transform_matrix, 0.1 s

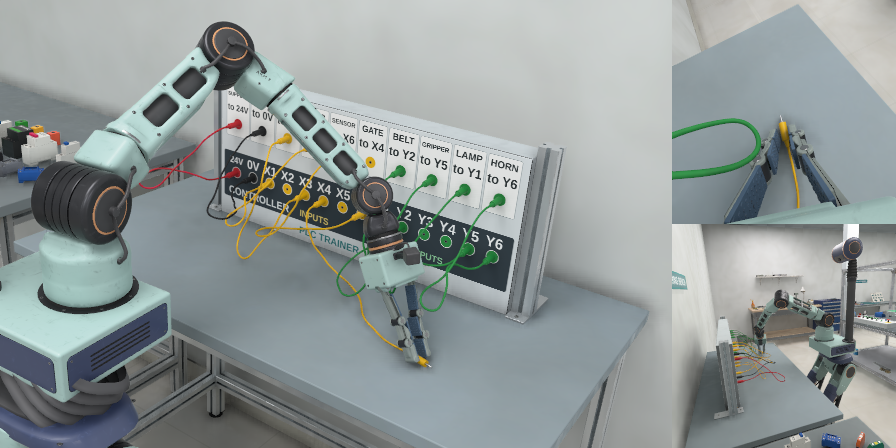R 408 -391 24, -14 -47 -87, -96 28 0, 17. Base. Camera -715 -863 796, 79 46 -41, 52 -85 6
matrix: -0.247 -0.959 -0.141 0.408 -0.834 0.284 -0.473 -0.391 0.494 0.000 -0.870 0.024; gripper: 0.017
base: 0.000 0.000 0.000

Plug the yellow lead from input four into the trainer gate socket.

matrix: -0.247 -0.959 -0.140 0.408 -0.835 0.284 -0.471 -0.391 0.492 0.001 -0.871 0.022; gripper: 0.000
